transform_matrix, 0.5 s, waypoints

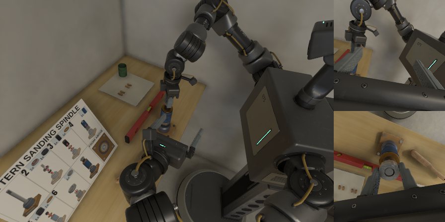R 484 -97 236, 0 0 -100, -30 95 0, 40. L 431 150 400, -37 -93 -7, -92 36 14, 110. Camera 473 478 829, 1 -66 -75, -98 -15 11
right matrix: -0.954 -0.300 0.000 0.484 -0.300 0.954 -0.001 -0.097 0.000 -0.001 -1.000 0.236; gripper: 0.040
left matrix: 0.108 -0.924 -0.368 0.431 -0.117 0.355 -0.927 0.150 0.987 0.144 -0.070 0.400; gripper: 0.110

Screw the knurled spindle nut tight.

right matrix: -0.943 -0.332 -0.001 0.484 -0.332 0.943 -0.001 -0.097 0.001 0.000 -1.000 0.236; gripper: 0.055
left matrix: 0.108 -0.922 -0.372 0.431 -0.118 0.360 -0.925 0.149 0.987 0.143 -0.070 0.400
